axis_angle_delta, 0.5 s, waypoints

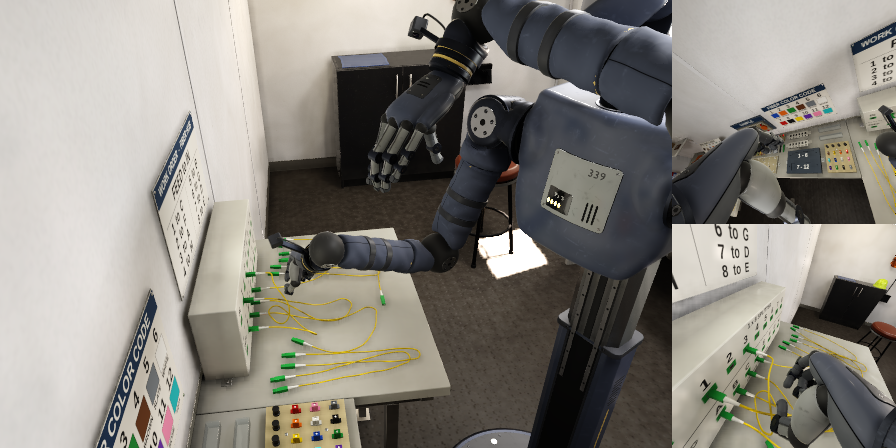R 492 -436 1045, 38 -21 -90, -48 -88 0, 8, tips 18 30 106, 18 63 108, 6 43 74, -10 40 66, -22 39 59. L 433 -84 1471, 0 0 -100, -100 0 0, 96, tips 15 12 123, 21 -106 124, 4 -106 125, -13 -107 122, -28 -104 102. Base. Camera 863 419 1787, -44 -73 -53, -84 54 -5

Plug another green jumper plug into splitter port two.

right position: -7.9 -17.5 -6.3; rotation: 0.00 -0.05 -1.00 5.0; gripper: 0.8; thumb: 0.0 0.0 0.0; index: 0.0 0.0 0.0; middle: 0.0 0.0 0.1; ring: 0.0 0.0 0.0; little: 0.1 0.0 -0.1
left position: -0.1 -0.1 0.0
base: 0.0 0.0 0.0
